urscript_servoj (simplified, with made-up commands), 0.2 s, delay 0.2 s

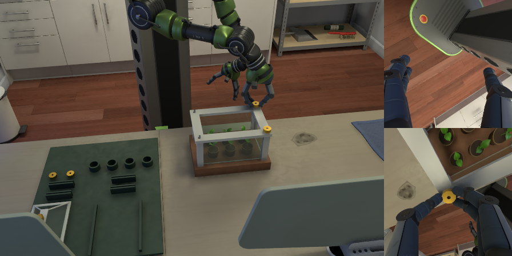R joints -33 8 80 8 -49 167, 495 61 927, 0 -1 -100, -74 -68 1, 16, tips 0 -17 144, 12 15 145, -12 15 145. L joints 34 -10 45 0 -95 0, 78 218 704, -28 -20 -94, -77 -53 34, 126, tips 0 75 145, 12 -74 147, -12 -74 147. Torso joints 825. Base. Camera 1252 -645 1640, -67 39 -63, 52 85 -3
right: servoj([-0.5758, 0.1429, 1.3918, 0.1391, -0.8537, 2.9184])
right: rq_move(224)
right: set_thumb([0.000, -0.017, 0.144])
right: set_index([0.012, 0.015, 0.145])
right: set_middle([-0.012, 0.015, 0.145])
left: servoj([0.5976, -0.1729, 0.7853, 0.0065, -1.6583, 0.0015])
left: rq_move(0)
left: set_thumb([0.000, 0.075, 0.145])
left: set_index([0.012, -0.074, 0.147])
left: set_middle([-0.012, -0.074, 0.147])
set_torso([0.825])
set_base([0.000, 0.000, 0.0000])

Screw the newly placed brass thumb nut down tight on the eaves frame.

right: servoj([-0.5758, 0.1405, 1.3967, 0.1413, -0.8502, 2.9175])
right: rq_move(253)
right: set_thumb([0.000, -0.015, 0.144])
right: set_index([0.012, 0.014, 0.145])
right: set_middle([-0.012, 0.014, 0.145])
set_base([0.000, 0.000, 0.0002])
